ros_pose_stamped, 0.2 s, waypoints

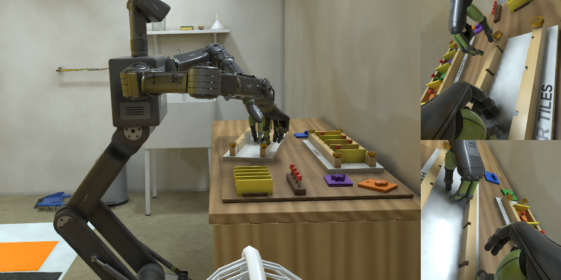R 496 -115 80, 0 0 -100, 64 77 0, 33, tips 18 22 124, 24 70 125, 6 71 125, -10 40 66, -21 39 59. L 458 74 45, 0 0 -100, -52 86 0, 15, tips 15 -32 125, 24 -62 125, 6 -62 125, -10 -40 66, -21 -39 59. Base. Camera 310 -1806 445, -2 98 -21, 100 2 -3
right_pose: {position: {x: 0.4962, y: -0.1146, z: 0.0797}, orientation: {x: -0.342, y: -0.940, z: -0.001, w: 0.001}}
right_gripper: {position: 0.0333}
right_thumb: {thumb_x: 0.0175, thumb_y: 0.0223, thumb_z: 0.1241}
right_index: {index_x: 0.0237, index_y: 0.0704, index_z: 0.1250}
right_middle: {middle_x: 0.0063, middle_y: 0.0709, middle_z: 0.1251}
right_ring: {ring_x: -0.0100, ring_y: 0.0398, ring_z: 0.0657}
right_little: {little_x: -0.0211, little_y: 0.0386, little_z: 0.0594}
left_pose: {position: {x: 0.4581, y: 0.0735, z: 0.0448}, orientation: {x: -0.267, y: 0.964, z: 0.001, w: 0.003}}
left_gripper: {position: 0.0153}
left_thumb: {thumb_x: 0.0155, thumb_y: -0.0318, thumb_z: 0.1247}
left_index: {index_x: 0.0239, index_y: -0.0618, index_z: 0.1248}
left_middle: {middle_x: 0.0063, middle_y: -0.0624, middle_z: 0.1250}
left_ring: {ring_x: -0.0097, ring_y: -0.0399, ring_z: 0.0664}
left_little: {little_x: -0.0215, little_y: -0.0392, little_z: 0.0593}
base: {forward: 0.0000, left: 0.0000, turn_left: 0.000}

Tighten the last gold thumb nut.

right_pose: {position: {x: 0.4888, y: -0.1401, z: 0.0798}, orientation: {x: -0.342, y: -0.940, z: -0.003, w: 0.000}}
right_gripper: {position: 0.0322}
right_thumb: {thumb_x: 0.0151, thumb_y: 0.0235, thumb_z: 0.1243}
right_index: {index_x: 0.0244, index_y: 0.0704, index_z: 0.1249}
right_ring: {ring_x: -0.0100, ring_y: 0.0397, ring_z: 0.0657}
right_little: {little_x: -0.0207, little_y: 0.0387, little_z: 0.0594}
left_pose: {position: {x: 0.4572, y: 0.0740, z: 0.0305}, orientation: {x: -0.268, y: 0.963, z: -0.001, w: 0.001}}
left_gripper: {position: 0.0006}
left_thumb: {thumb_x: 0.0175, thumb_y: -0.0362, thumb_z: 0.1244}
left_index: {index_x: 0.0240, index_y: -0.0619, index_z: 0.1248}
left_middle: {middle_x: 0.0062, middle_y: -0.0618, middle_z: 0.1252}
left_ring: {ring_x: -0.0097, ring_y: -0.0399, ring_z: 0.0667}
left_little: {little_x: -0.0213, little_y: -0.0393, little_z: 0.0593}
base: {forward: 0.0000, left: -0.0002, turn_left: -0.001}
